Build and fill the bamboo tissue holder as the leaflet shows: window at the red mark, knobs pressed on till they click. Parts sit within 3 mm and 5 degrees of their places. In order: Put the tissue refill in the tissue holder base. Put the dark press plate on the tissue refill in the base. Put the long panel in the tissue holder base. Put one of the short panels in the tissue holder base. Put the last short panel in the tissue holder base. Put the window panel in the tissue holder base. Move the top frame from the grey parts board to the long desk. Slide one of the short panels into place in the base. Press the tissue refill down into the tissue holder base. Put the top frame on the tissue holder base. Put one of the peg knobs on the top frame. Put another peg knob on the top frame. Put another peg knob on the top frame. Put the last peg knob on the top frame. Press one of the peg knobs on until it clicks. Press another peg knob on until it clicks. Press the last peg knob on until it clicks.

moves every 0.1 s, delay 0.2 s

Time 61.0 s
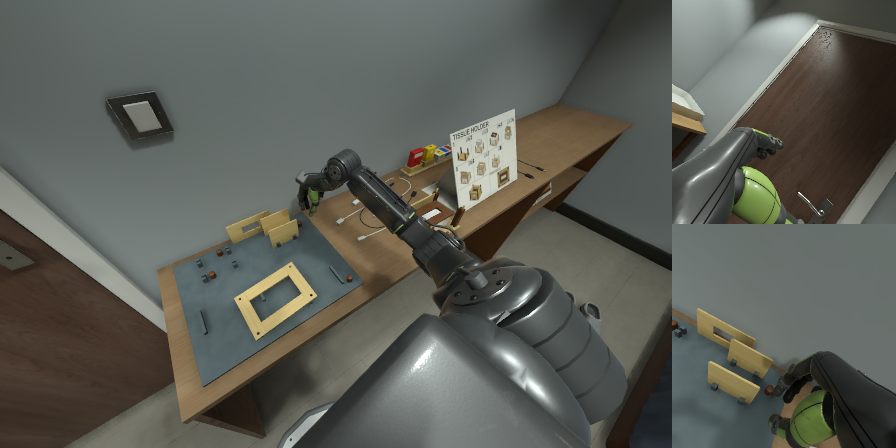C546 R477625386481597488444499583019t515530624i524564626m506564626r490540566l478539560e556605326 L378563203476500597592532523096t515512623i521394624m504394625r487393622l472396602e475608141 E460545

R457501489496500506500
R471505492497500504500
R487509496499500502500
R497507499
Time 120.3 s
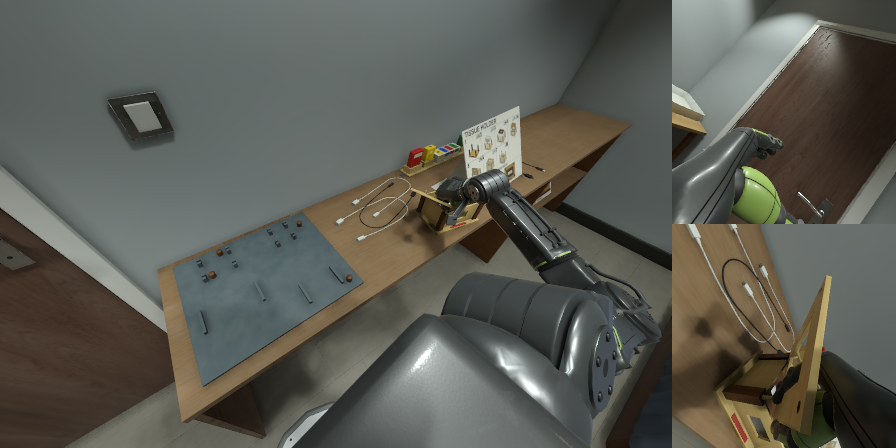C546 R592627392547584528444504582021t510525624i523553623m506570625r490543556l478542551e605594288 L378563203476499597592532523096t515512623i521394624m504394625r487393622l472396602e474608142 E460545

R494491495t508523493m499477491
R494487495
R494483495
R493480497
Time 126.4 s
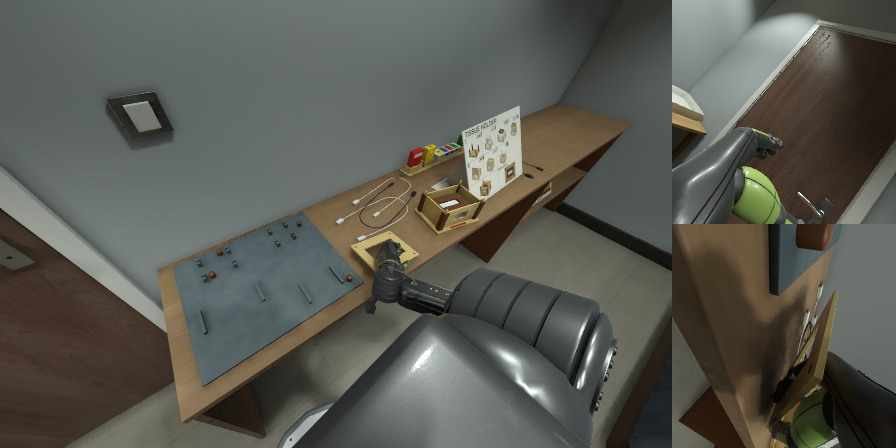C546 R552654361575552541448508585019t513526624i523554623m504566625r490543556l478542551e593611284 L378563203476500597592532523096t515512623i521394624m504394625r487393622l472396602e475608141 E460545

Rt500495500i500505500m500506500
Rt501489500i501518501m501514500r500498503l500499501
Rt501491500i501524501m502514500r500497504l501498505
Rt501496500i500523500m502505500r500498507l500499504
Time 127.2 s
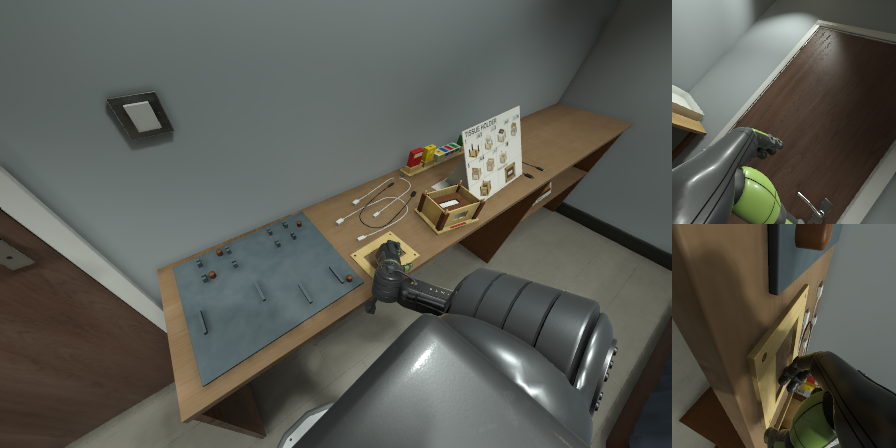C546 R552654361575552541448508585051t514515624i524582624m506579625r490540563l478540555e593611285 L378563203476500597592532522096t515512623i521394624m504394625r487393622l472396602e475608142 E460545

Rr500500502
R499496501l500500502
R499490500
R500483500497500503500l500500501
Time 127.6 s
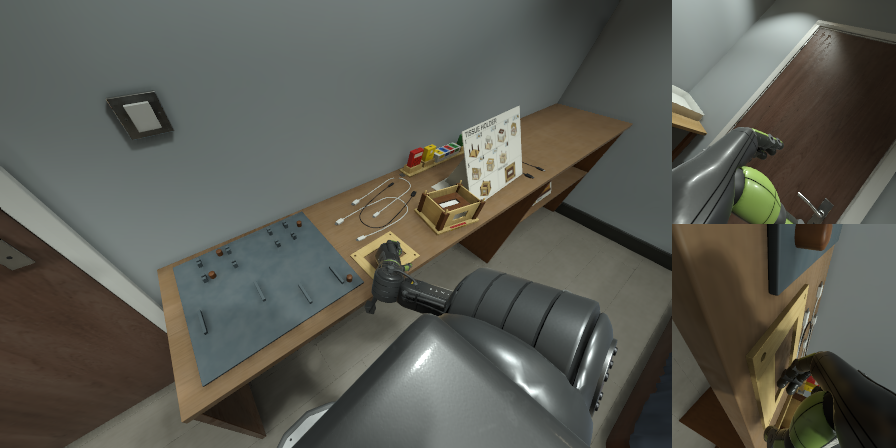C546 R552654361575552541448508585046t515516624i523577626m506577625r490540565l479540558e593611285 L378563203476500597592532523096t515512623i521394624m504394625r487393622l472396602e475608142 E460545

R500478501494500507500i500501499
R500478502492500511500
R501481502491500513500i500501500
R501483502491500514500
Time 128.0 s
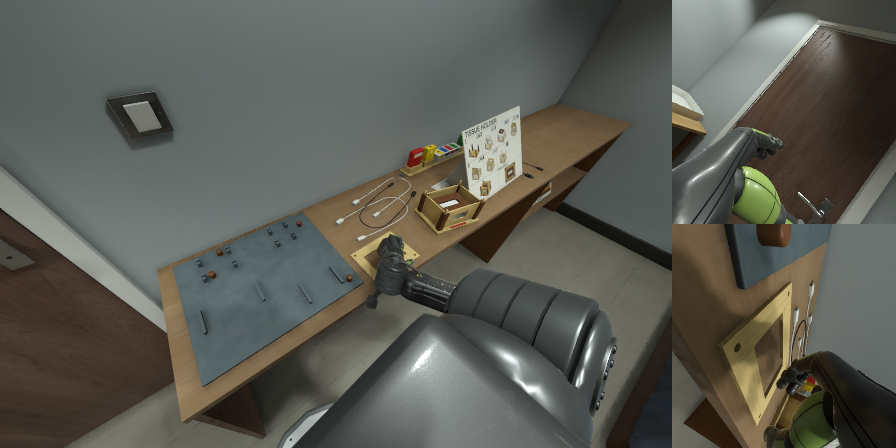C546 R552648361573557538448509585045t515516624i524576626m506577625r490540566l478540559e595608286 L378563203476500597592532523096t515512623i521394624m504394625r487393622l472396602e475608141 E460545

R501482502491500514500
R501482502490500514500
R501483502491500513500
R500487501493500511500
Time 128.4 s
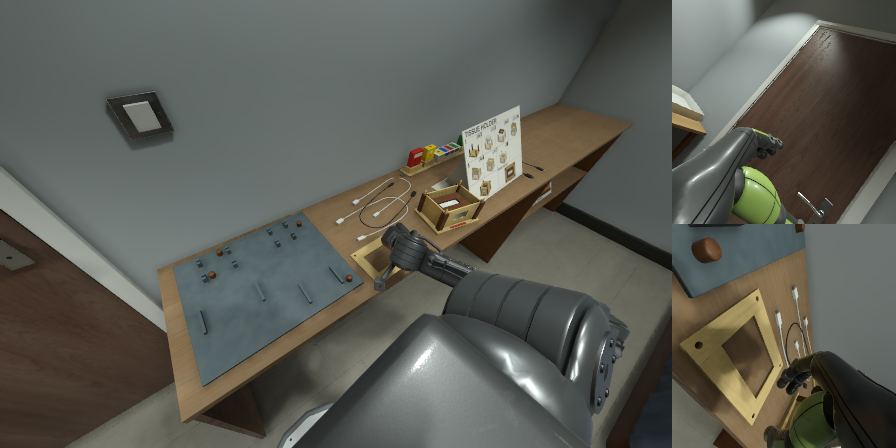C546 R552641361559575530445510583046t515516624i524577625m506577625r490540566l478540559e601602286 L378563203476499597592532522096t515512623i521394624m504394625r487393622l472396602e474608141 E460545

R500491501494500508500e505493500
R500495501
hold
R499499500
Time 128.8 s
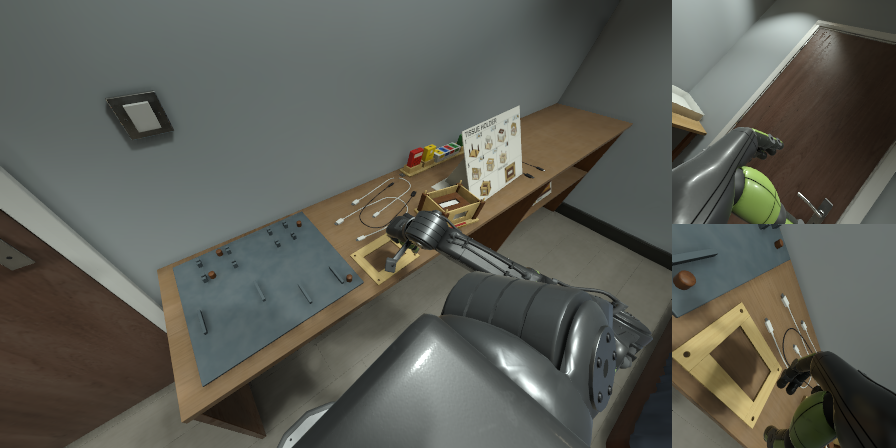C546 R552636361545587521443510582046t515516624i524577625m506577625r490540566l478540559e603598285 L378563203476499597592532523096t515512623i521394624m504394625r487393622l472396602e474608141 E460545

hold
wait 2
R502497505501505502500t500512500i500488500m500489500
R505495510502509504500
R508493514502513506500t500511500i500492500m500489500
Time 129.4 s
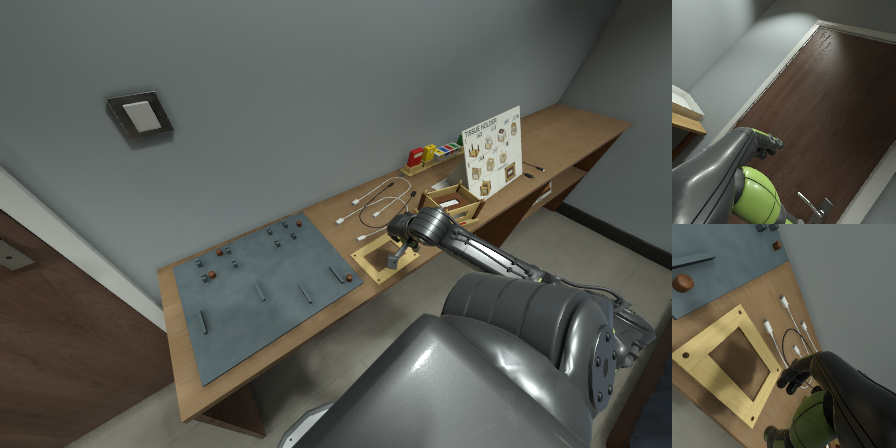C546 R552635361545587520443510582046t515516624i524577625m506577625r490540566l478540559e604598286 L378563203476500597592532522096t515512623i521394624m504394625r487393622l472396602e474608141 E460545

R510492516503515507500t501505499i500497499m500498499r500500499
R511491517504517507500t500502500i500498500m500498500r500499500
R512491517504517507500t500506498i499495499m500497499r500500499
R511491517503517507500t500500501i500499500m500498500r500500501
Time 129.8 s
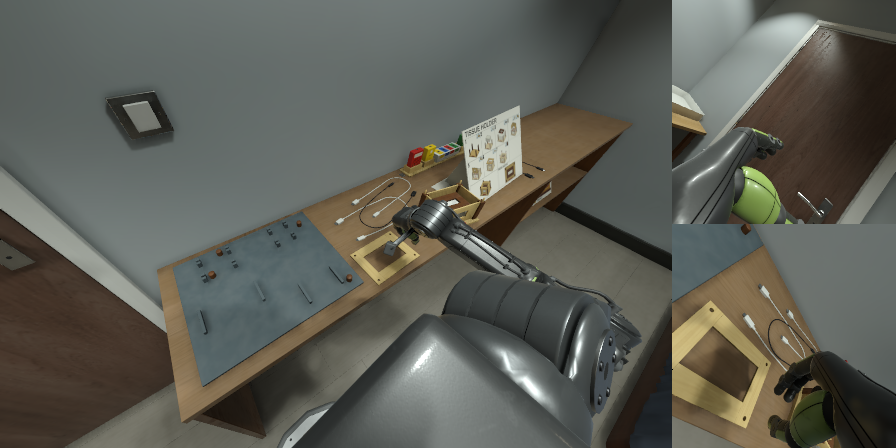C546 R555633366540590516458503591022t515529624i524566625m506565625r490540566l478540559e601601286 L378563203476500597592532522096t515512623i521394624m504394625r487393622l472396602e474608141 E460545

R511492518503517507500t501507498i500496499m500497499r500501499
R511492518504516507500t500497501i501501501m500501501r500500501
R511493517504516507500
R511493517504517507500
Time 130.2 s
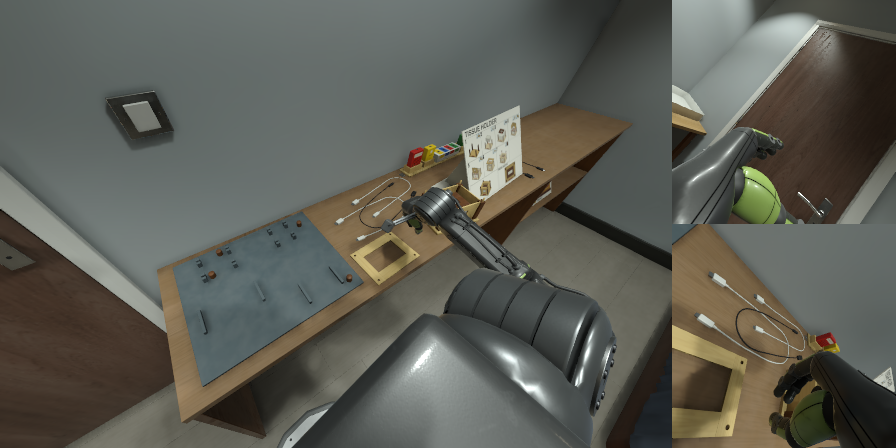C546 R561629373533594511483495598016t515532624i523563625m506563624r490540566l478540559e597605289 L378563203476500597592532522096t515512623i521394624m504394625r487393622l472396602e474608141 E460545

R511494517503517507500i500501500
R511494517503517507500e492503510
R511494516504517507500e492502510
R511495516504516507500
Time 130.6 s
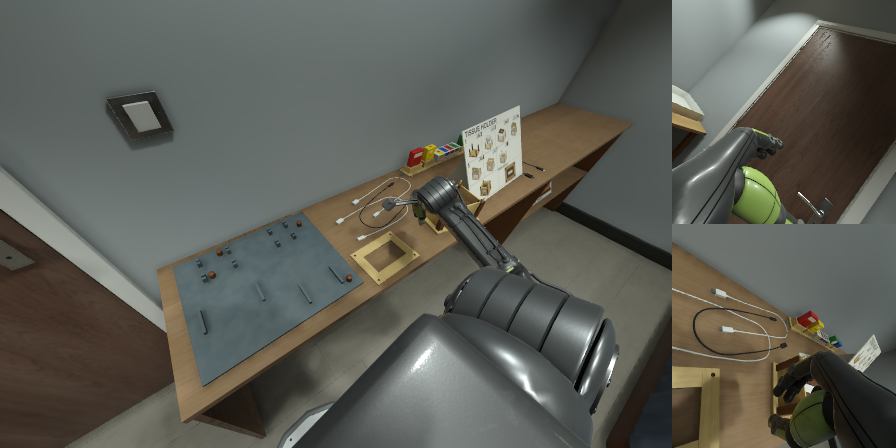C546 R566627380525596508509489599020t515529624i524564626m506564625r490540567l478540559e592608293 L378563203476500597592532522096t515512623i521394624m504394625r487393622l472396602e474608141 E460545

R511496516504516508500
R511496517504517507500
R510496517503517507500
R510497516503516507500
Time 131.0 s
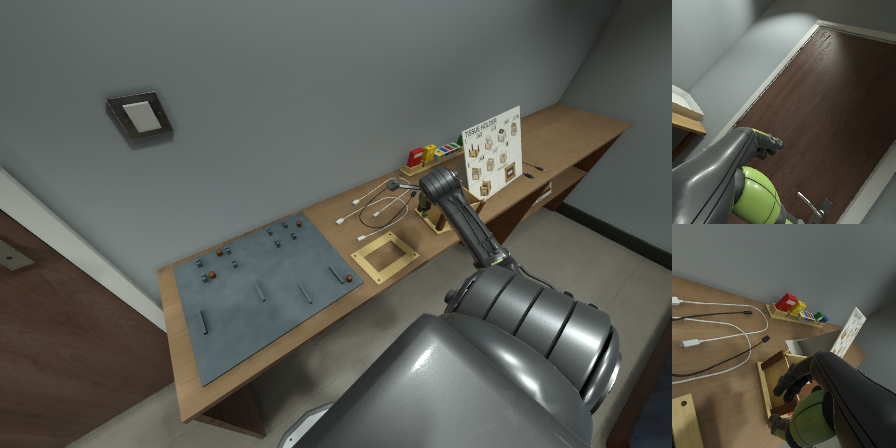C546 R571625387515598509534486593020t515529624i524564626m506564625r490540567l478540559e588610298 L378563203476500597592532522096t515512623i521394624m504394625r487393622l472396602e475608141 E460545

R511497516504516507500
R511497516504517507500
R510497516504517507500
R510498516503517507500
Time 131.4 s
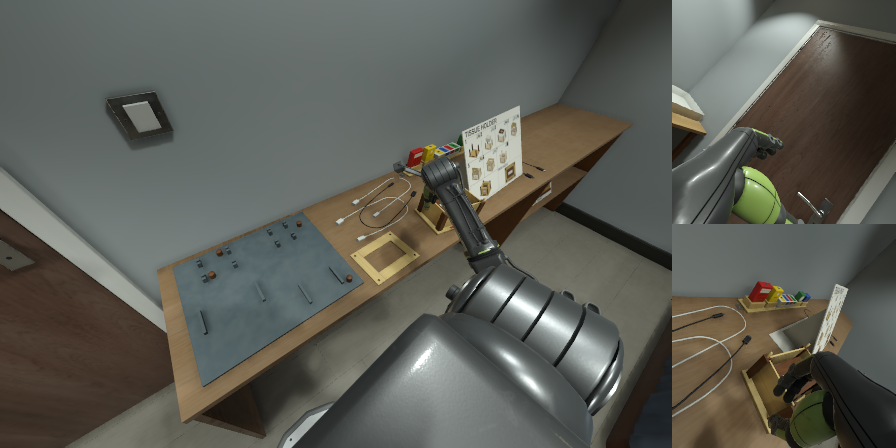C546 R576624394506599511557487581020t515529624i524564626m506564625r490540567l478540559e583610303 L378563203476500597592532522096t515512623i521394624m504394625r487393622l472396602e475608141 E460545

R511499516503517507500
R511499516504516507500
R510499516504516507500e492495514
R510499516504517507500
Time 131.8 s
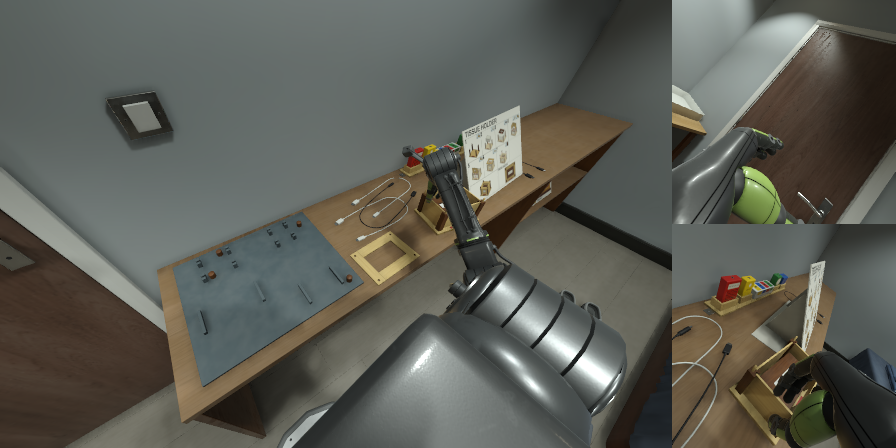C546 R581624401498599515577492563020t515529624i524564626m506564625r490540567l478540559e578610310 L378563203476500597592532522096t515512623i521394624m504394625r487393622l472396602e475608141 E460545

R510501515503516507500
R506505510503511505500
R502508505502506502500
R500507502
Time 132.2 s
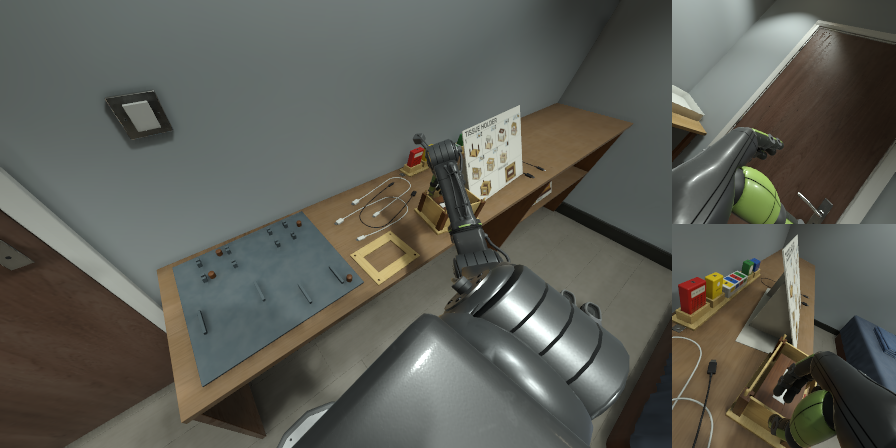C546 R585624408491597521591499542020t515529624i524564626m506564625r490540567l478540559e574607317 L378563203476499597592532523096t515512623i521394624m504394625r487393622l472396602e474608141 E460545

hold
R499499500500500500500
hold
hold
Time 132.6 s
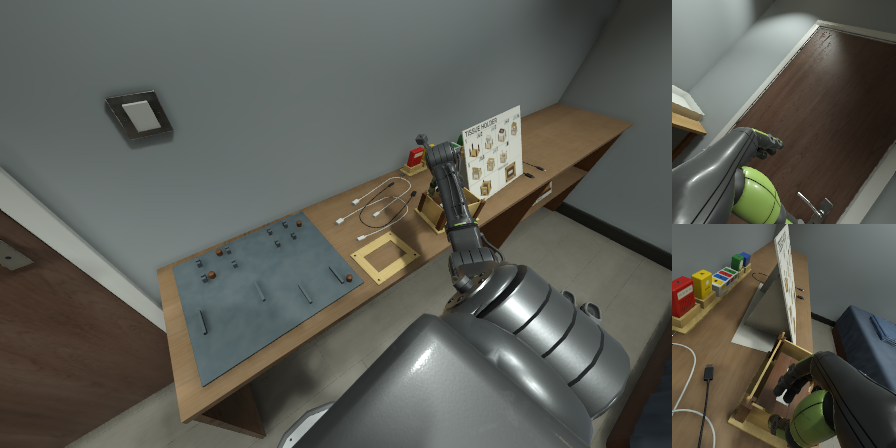C546 R586626410491597523593500537020t515529624i524564626m506564625r490540567l478540559e572607317 L378563203476500597592532522096t515512623i521394624m504394625r487393622l472396602e474608141 E460545

hold
hold
R499499499
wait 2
R498499500
hold
R498504500
R499515500
R499522500
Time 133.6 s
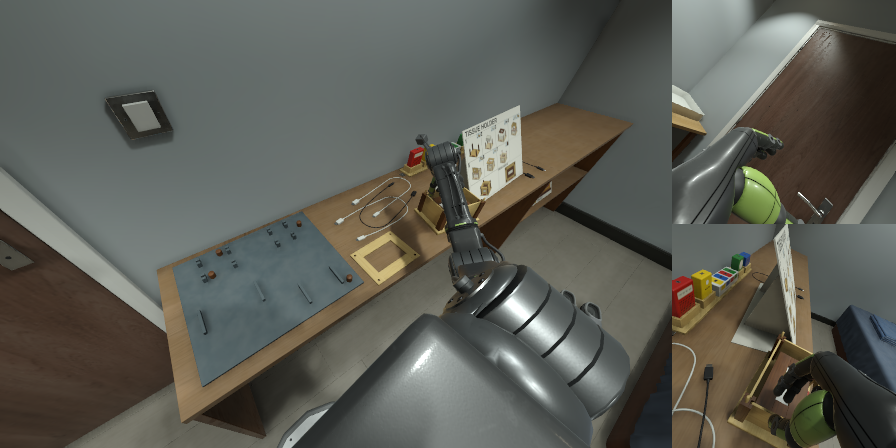C546 R586626410491597523593500537020t515529624i524564626m506564625r490540567l478540559e572607317 L378563203476500597592532522096t515512623i521394624m504394625r487393622l472396602e474608141 E460545

R499521500
R499515500
hold
R499500500
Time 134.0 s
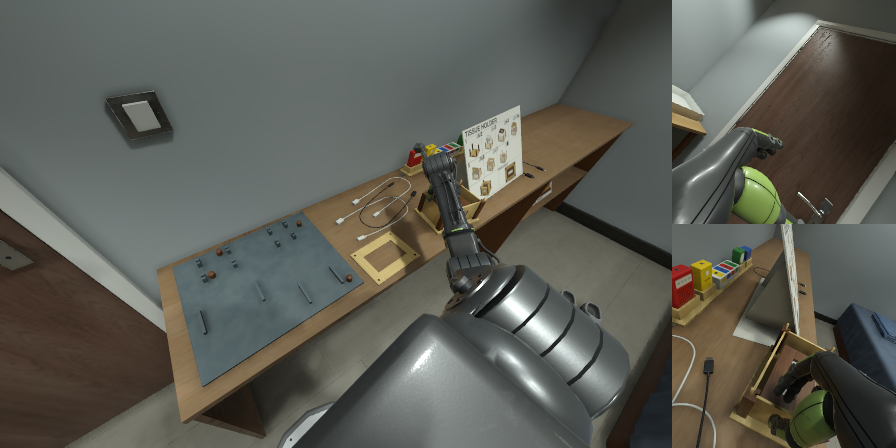C546 R586634410490597523593500537020t515529624i524564626m506564625r490540567l478540559e571610315 L378563203476500597592532522096t515512623i521394624m504394625r487393622l472396602e474608141 E460545

hold
hold
Rt500505500i500494500m500495500
hold
Rt500505500i500494500m500495500
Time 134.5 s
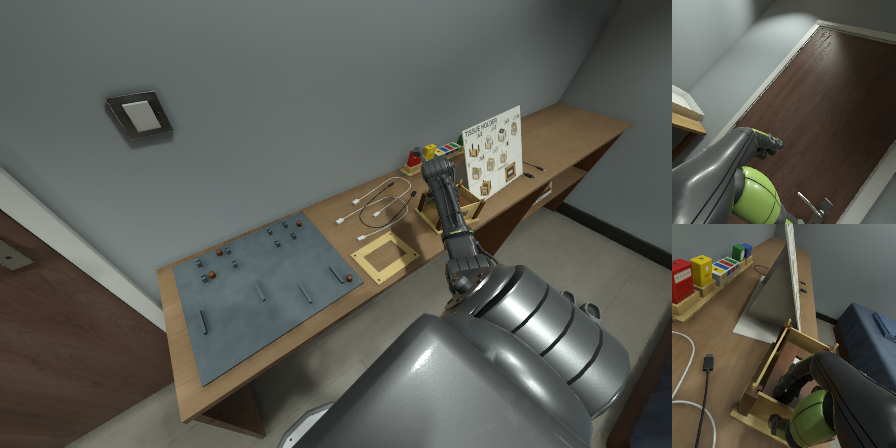C546 R586636410491597523593500537020t515529624i524564626m506564625r490540567l478540559e571610315 L378563203476500597592532522096t515512623i521394624m504394625r487393622l472396602e474608141 E460545

Rt500504500i500494500m500495500
Rt500504500i500494500m500495500
Rt500504500i500493500m500495500
Rt500504500i499498499m500495500
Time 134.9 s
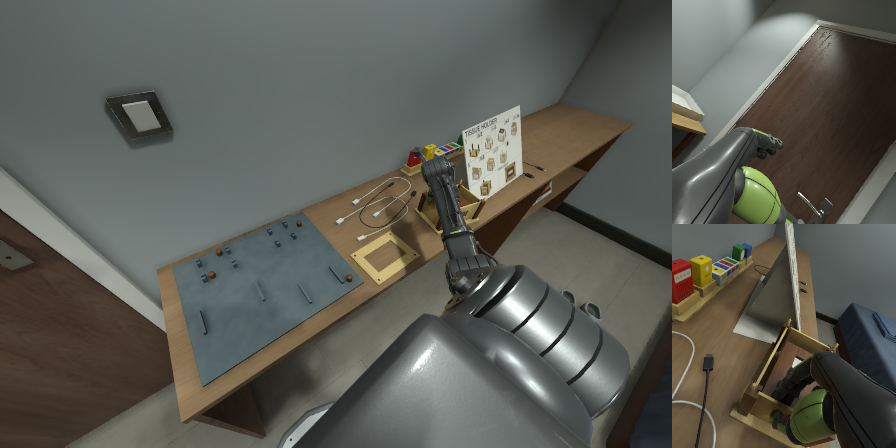C546 R586636410491597523593500537007t515535624i524556626m506557626r490540567l478540559e571610315 L378563203476500597592532522096t515512623i521394624m504394625r487393622l472396602e474608141 E460545

Rt500504500i499499499m500497500
Rt500502499i499494498m500498499r500500499
Rt500508497i499493497m500496497r500500498l501500499
R497500499t501513495i498491497m500494496r500500497l501500497
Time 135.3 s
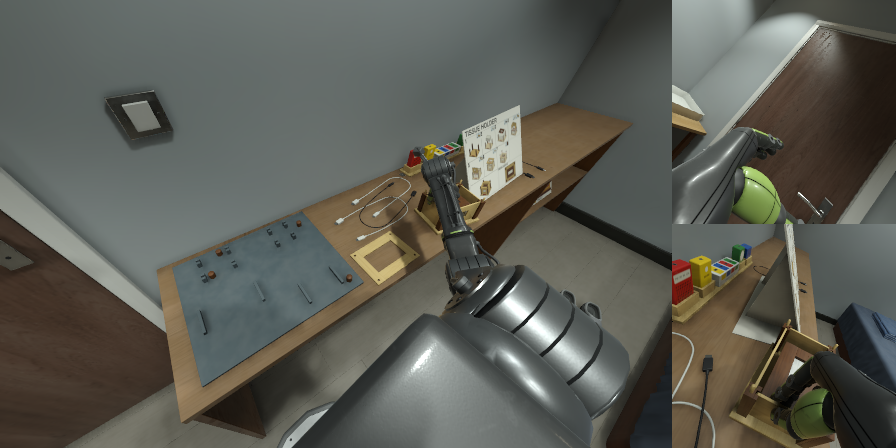C546 R586636410491597524593500537001t515538625i524553626m506554626r490540566l478540559e571610315 L378563203476500597592532522096t515512623i521394624m504394625r487393622l472396602e474608141 E460545

R495499497500499499500t501515494r500500497
R493499494500498499500r500500497
R491499492500497500500r500500497l500500498
R490499491500496500500t502514495r500500497l500500498
R490499491500496500500
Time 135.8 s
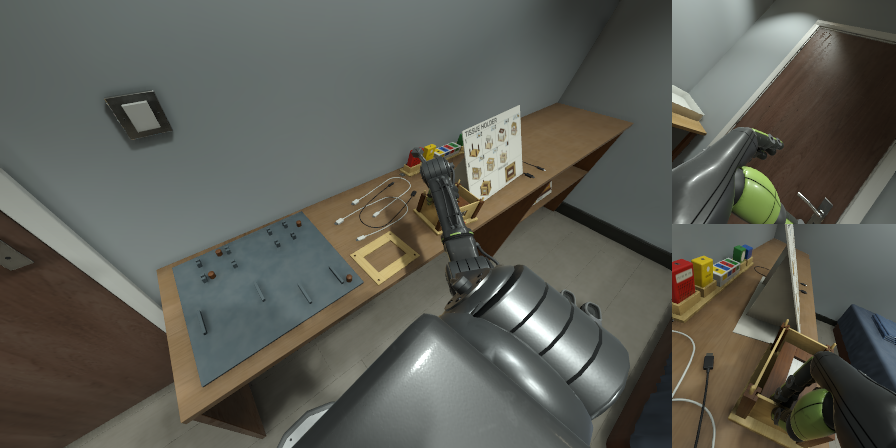C546 R585636409491597524592499538000t515538624i524552626m507553625r490540563l479540556e571611313 L378563203476500597592532522096t515512623i521394624m504394625r487393622l472396602e474608141 E460545

R489499490499496500500r500501497l501501498
R487499489499495500500
R486499488500495500500r500501497l500501498e504505488
R486499487500495500500
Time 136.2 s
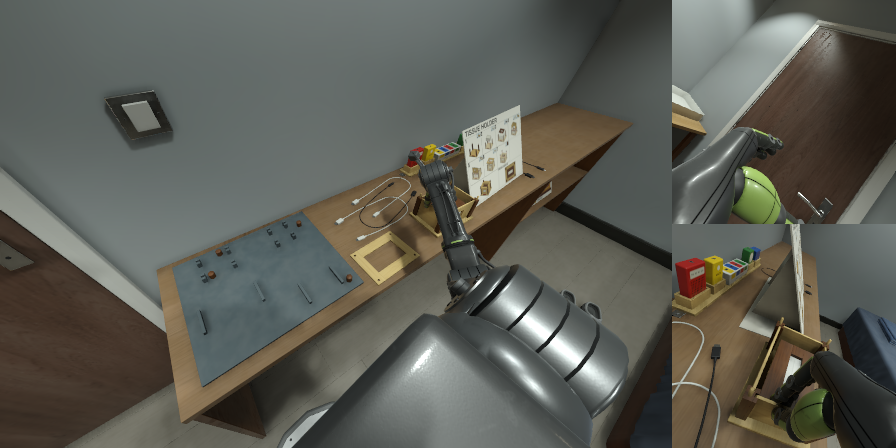C546 R582636405490597523590499543000t515538624i524551626m507554625r490540560l479540554e571614310 L378563203476500597592532523096t515512623i521394624m504394625r487393622l472396602e474608141 E460545

R487499487500495500500
R486499487500495500500m499493497r499501499l500501499
R486499487500496500500
R486499487499496500500
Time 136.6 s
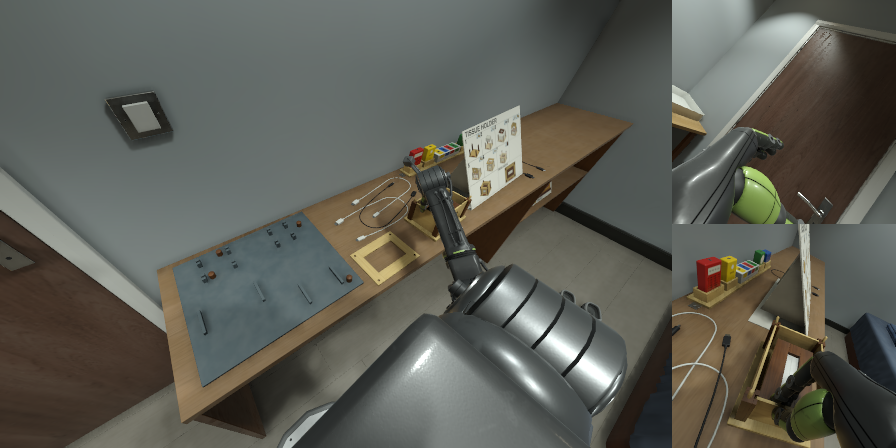C546 R576636400488597522587499550000t514538624i524551626m507554625r490541557l479541552e573616305 L378563203476500597592532522096t515512623i521394624m504394625r487393622l472396602e474608141 E460545

R487500488499496500500r500502499
R488500490500496501500
R490499491
R491499492500498500500
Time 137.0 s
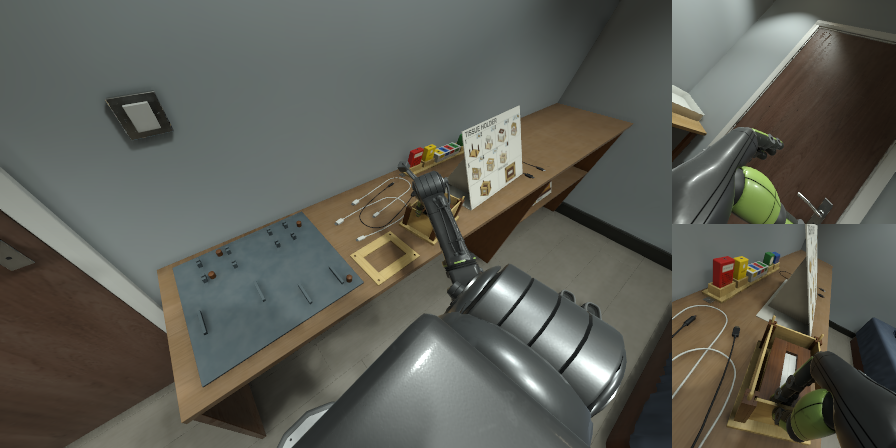C546 R571636394487597521584499555000t514539624i524551626m506555625r490542556l478542551e573619301 L378563203476500597592532523096t515512623i521394624m504394625r487393622l472396602e474608141 E460545

R492499493499498500500
R493499495499498500500
R495499497
hold
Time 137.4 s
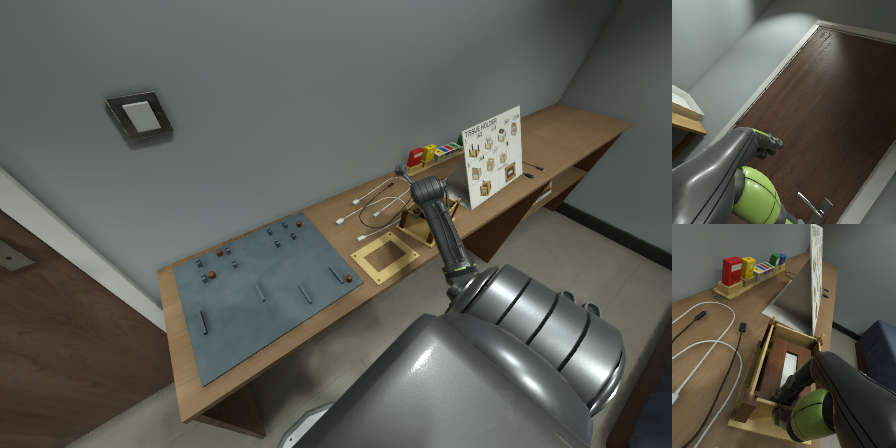C546 R568636391486597521582500558000t514539624i524551626m506555625r490543556l478542551e572620298 L378563203476500597592532522096t515512623i521394624m504394625r487393622l472396602e474608141 E460545

R498499499
Rt504513496i499494498m499492496
hold
Rt503511497i499496499m499493497
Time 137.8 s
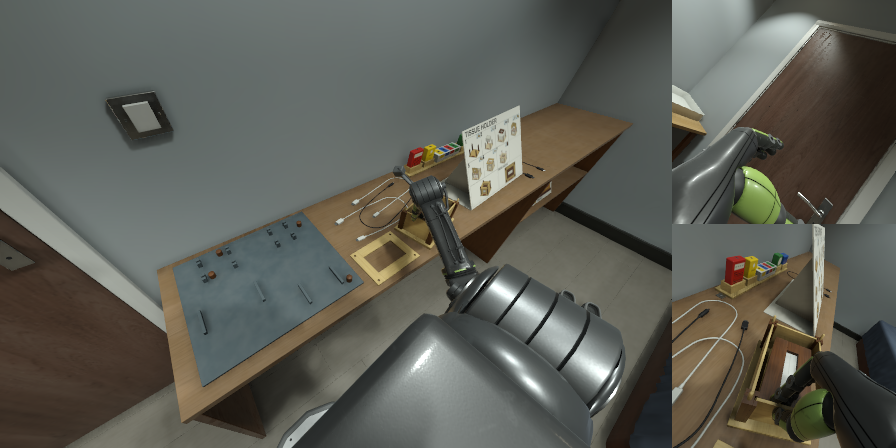C546 R567636390486597520581500559000t514539624i524551626m506555625r490543556l478542551e572621298 L378563203476500597592532522096t515512623i521394624m504394625r487393622l472396602e475608141 E460545

Rt501504499i499498500m500497499
Rt500499500i499501500m500501500
Rt500497500i500503501m500503500
Rt500495500i500506501m500505500
Rt500490500i499510499m500509500r500499502l500500502
Rt501494500i499514500m500506500r500498506l501498505
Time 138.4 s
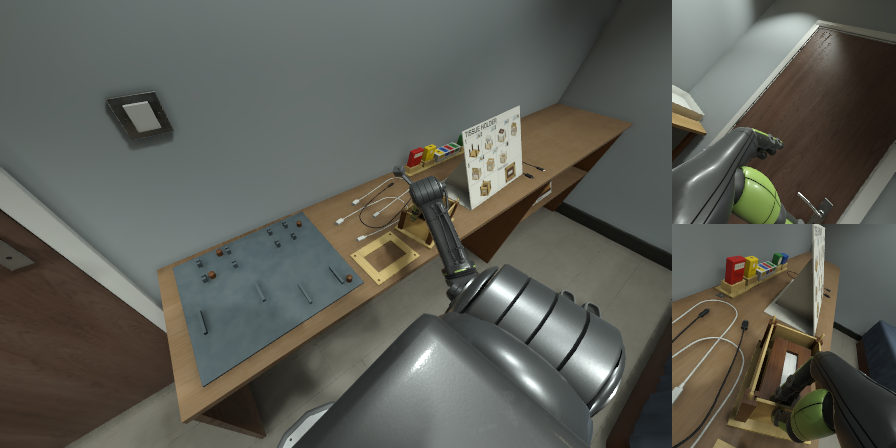C546 R567636390485597520581500559004t514536624i524553626m506557626r490543556l478542551e572621298 L378563203476500597592532522096t515512623i521394624m504394625r487393622l472396602e475608141 E460545

Rt501498500i500510500r500499504l500499503
Ri501504499r500497504l501498505
Rt500501500r500498504l500499504
R499498501i500498499l501499503
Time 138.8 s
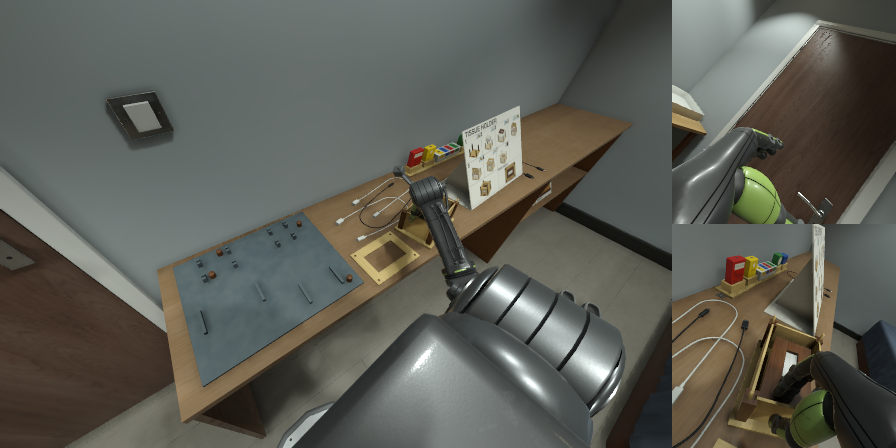C546 R567636390485597520581500559020t515530624i523565627m506564626r490541561l478540555e572621298 L378563203476500597592532523096t515512623i521394624m504394625r487393622l472396602e475608141 E460545

R499491501l500500502
R500482501r500501502
R505479505l500500501e507491510
R512480510
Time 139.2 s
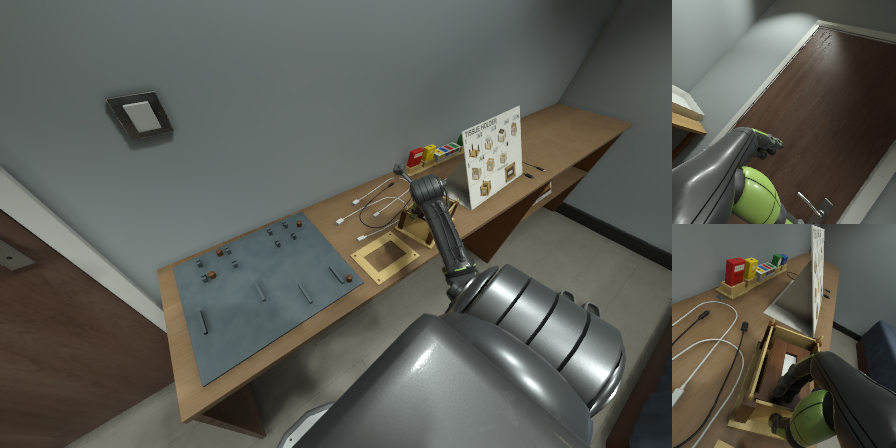C546 R567634390486597520581500559018t515530624i524563626m506564626r490539564l479539559e573620298 L378563203476500597592532522096t515512623i521394624m504394625r487393622l472396602e475608141 E460545

R519484515
R521488518
R515493513
hold
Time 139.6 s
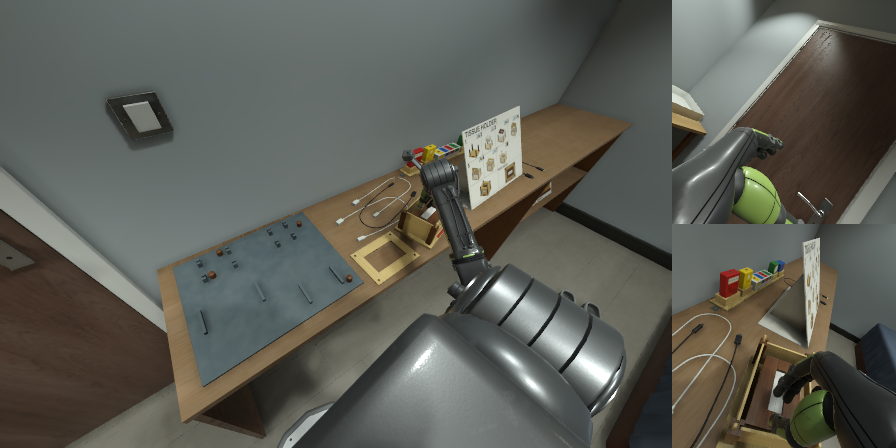C546 R573626395486597520581500559018t515530624i524563626m506564626r490540566l479539560e575616303 L378563203476500597592532522096t515512623i521394624m504394625r487393622l472396602e475608142 E460545

hold
hold
hold
hold
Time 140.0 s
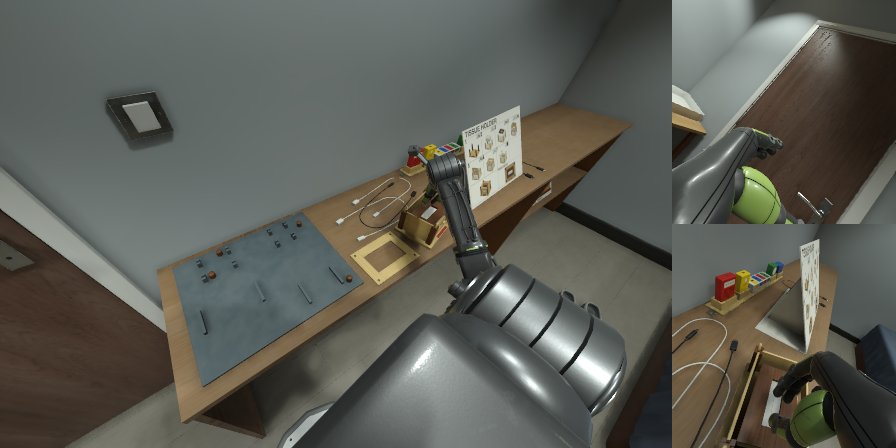C546 R576625397485597520581500559018t515530624i524563626m506564626r490540566l479539560e576614306 L378563203476500597592532523096t515512623i521394624m504394625r487393622l472396602e475608141 E460545

hold
R499500500
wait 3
Rt503501500i500504500
Rt525512498i502522501m500512503r500500502l500500501
Rt545530486i503553492m500538504r499506531l500500513
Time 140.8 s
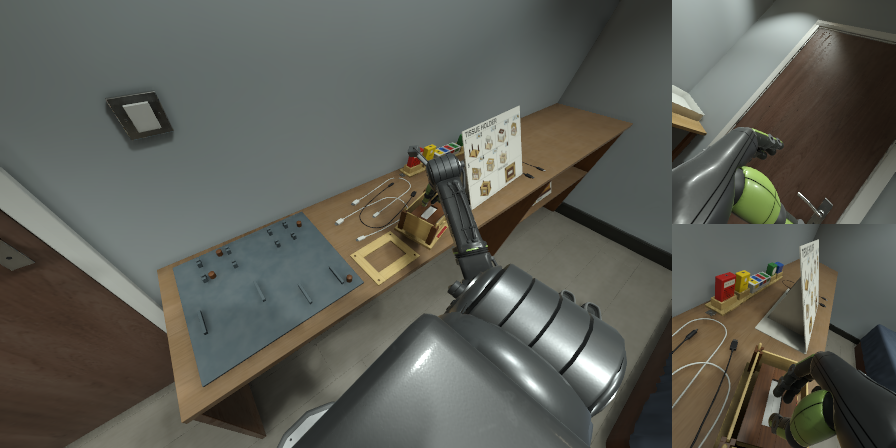C546 R576626397486597520581500559018t515530624i524563626m506564626r490540566l479539560e576614305 L378563203476500597592532522096t515512623i521394624m504394625r487393622l472396602e475608141 E460545

Rt546546470i503564480m499566493r495546554l493518538
Rt524555458i501551475m498572475r494591537l485558539
Rt497547462i500527482r497594503l480580512
Rt488528477i499510492r495556482l484561490
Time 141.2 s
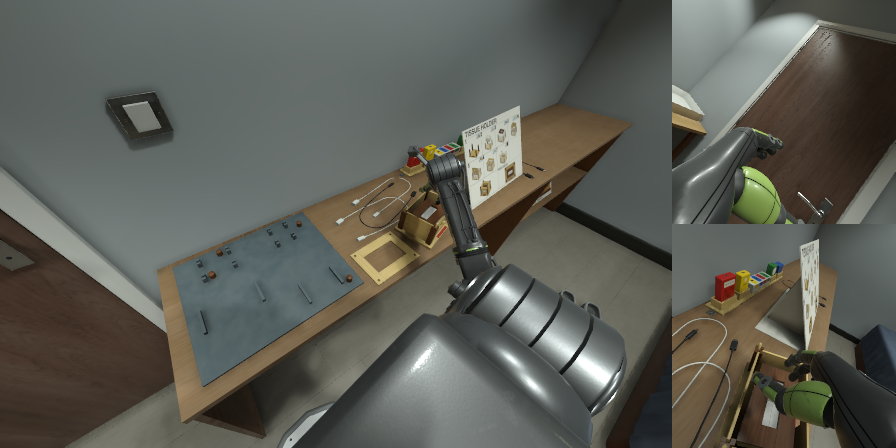C546 R576626397486597520581500559039t565566605i527623615m506616627r490562613l477546588e576614305 L378563203476500597592532522096t515512623i521394624m504394625r487393622l472396602e475608141 E460545

Rt491511491i499502498m500501500l496524487
Rt498496503i494482515m499482513r498500499l500506494
Rt496481511i491450526m499435519r501460517l503487508
Rt486466513i492421522m501404487r505415501l510445510
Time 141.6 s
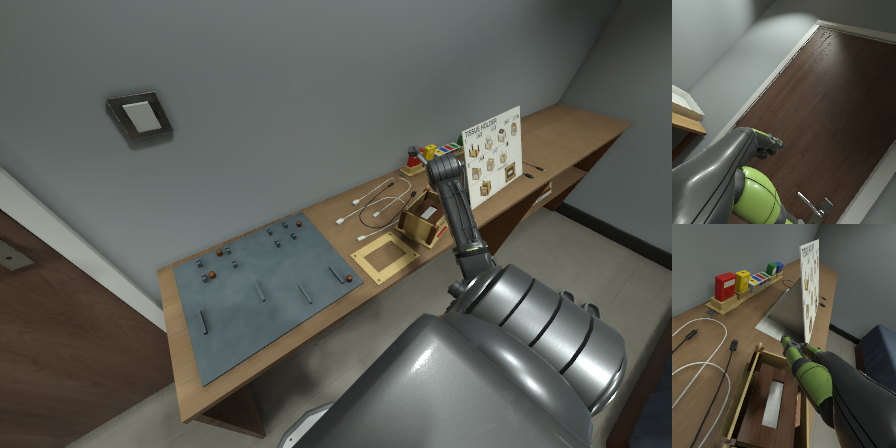C546 R576626397486597520581500559026t559602575i526638602m504648608r484639604l459617591e576614305 L378563203476500597592532522096t515512623i521394624m504394625r487393622l472396602e475608141 E460545

Rt473457505i496433509m502421459r506411466l517424484
Rt471461495i500457497m504461452r504446449l514441461
Rr502484462l511476464
Rt490488496i501491498m500498491l504497484
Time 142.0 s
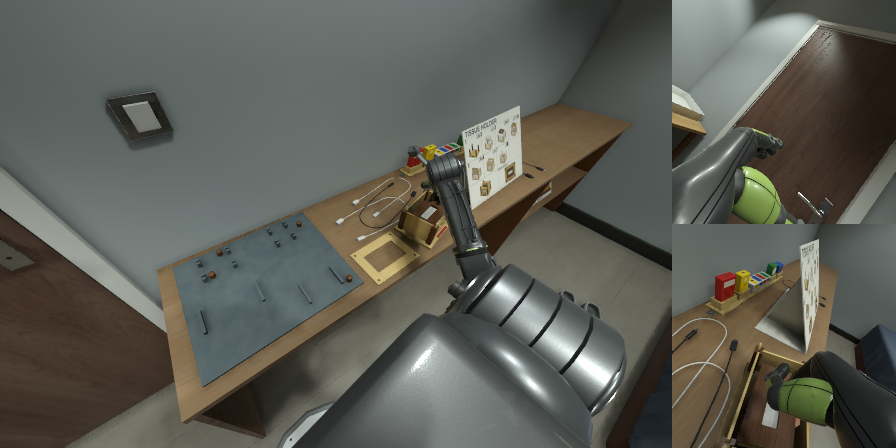C546 R576626397486597520581500559000t538565587i516560628m506548591r489546592l470548590e576614305 L378563203476500597592532522096t515512623i521394624m504394625r487393622l472396602e475608141 E460545

Ri500497499m500499497r501499495l501500494
R500500502501499498500t497497499r500500498
R502500504502498495500i500499500l500500497
R505500506503496492500i500498500
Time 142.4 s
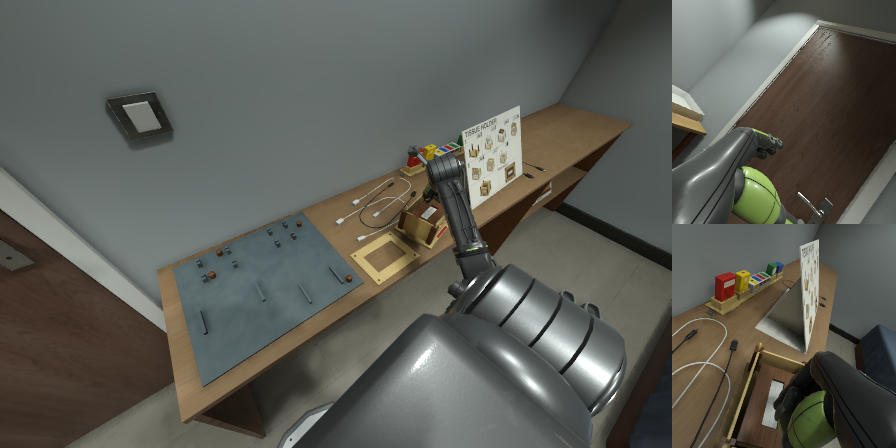C546 R576625397486597520581499559000t523546581i517548624m506544575r490540567l478539562e576614305 L378563203476500597592532522096t515512623i521394624m504394625r487393622l472396602e475608141 E460545

R508501508503495489500i500499500
R510503509504494487500i500501500
R510506510505494487500i500501500
R510511510504494487500
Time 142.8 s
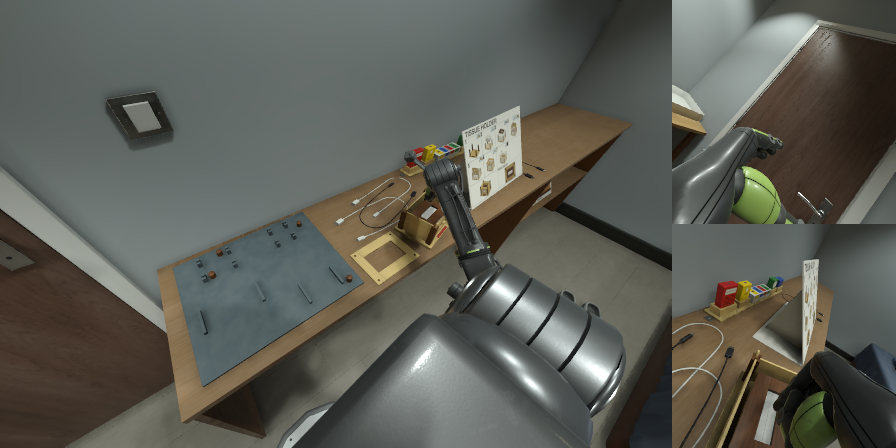C546 R579626400497597524576487563000t521544581i517547624m506544574r490540566l478538560e578613304 L378563203476500597592532522096t515512623i521394624m504394625r487393622l472396602e475608141 E460545

R510516510504494488500
R508518507504495490500
R504515503i500502501e503502494
R500510501501500498500e502501497
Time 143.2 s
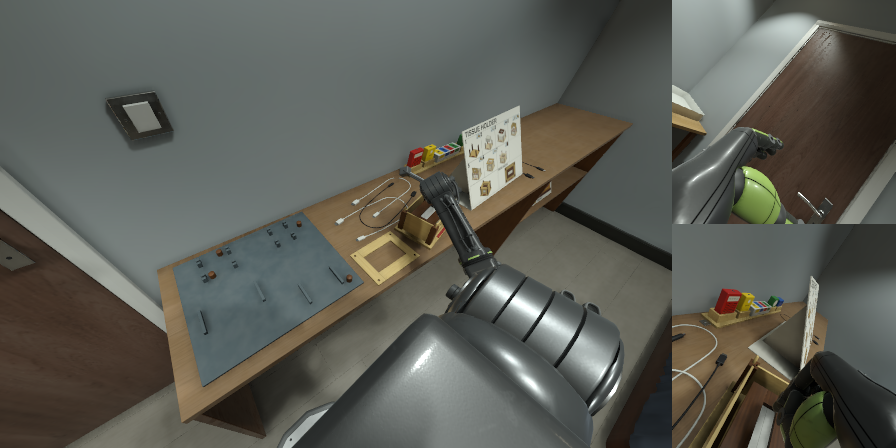C546 R585632404513595530566469568000t521544580i518545624m506544574r490540566l478538560e581613301 L378563203476500597592532522096t515512623i521394624m504394625r487393622l472396602e475608141 E460545

hold
hold
hold
R499503501
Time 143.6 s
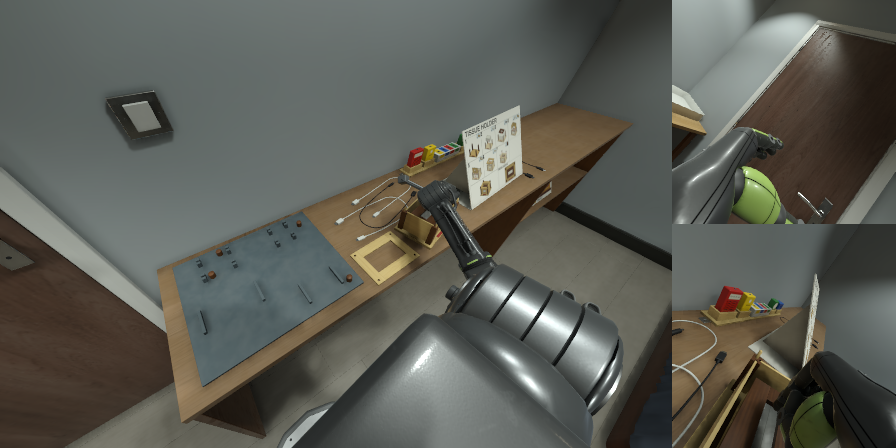C546 R586635405515594532565466568000t521544581i518547624m506544574r490540566l478538560e582614300 L378563203476500597592532523096t515512623i521394624m504394625r487393622l472396602e474608141 E460545

R500506502
R501508502
R501509502
R501508503
R500504505
